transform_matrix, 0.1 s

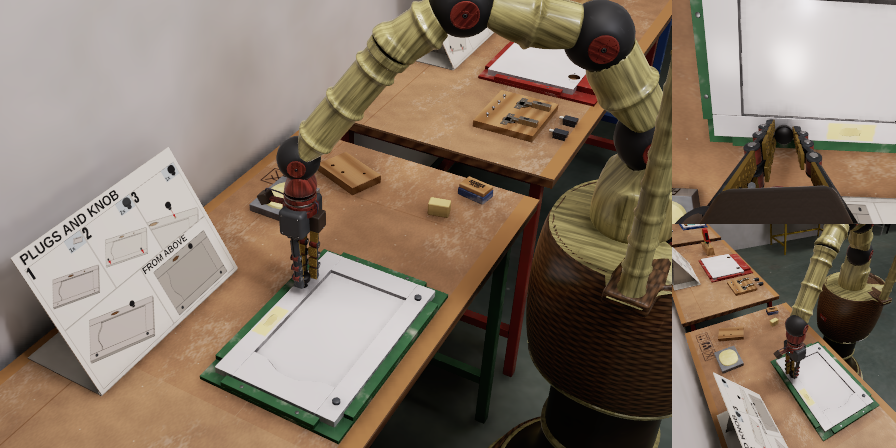R 583 304 60, 0 0 -100, -14 99 0, 27. Base. Camera -229 1390 1189, 45 -67 -60, -83 -55 -1
matrix: -0.991 -0.135 0.003 0.583 -0.135 0.991 0.000 0.304 -0.003 0.000 -1.000 0.060; gripper: 0.027
base: 0.000 0.000 0.000

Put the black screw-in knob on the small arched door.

matrix: -0.971 0.237 0.002 0.583 0.237 0.971 -0.001 0.305 -0.002 -0.001 -1.000 0.058; gripper: 0.019
